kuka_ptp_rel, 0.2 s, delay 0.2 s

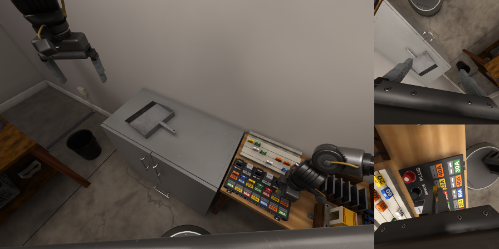R joints 48 66 -93 112 -55 -30 70, 306 -418 73, 0 0 -100, -83 55 0, 8. L joints 132 28 -129 93 -72 36 148, 552 288 508, 0 0 -100, 0 100 0, 110. Torso joints 917. Base. Camera 125 -4 806, 62 -3 -79, -5 -100 0

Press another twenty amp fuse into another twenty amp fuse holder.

R: PTP_REL {A1 -0.07, A2 -0.09, A3 0.00, A4 -0.11, A5 0.07, A6 -0.01, A7 -0.05}
R: GRIP(0.0)
L: PTP_REL {A1 -0.02, A2 -0.05, A3 -0.01, A4 -0.08, A5 0.00, A6 0.03, A7 -0.03}
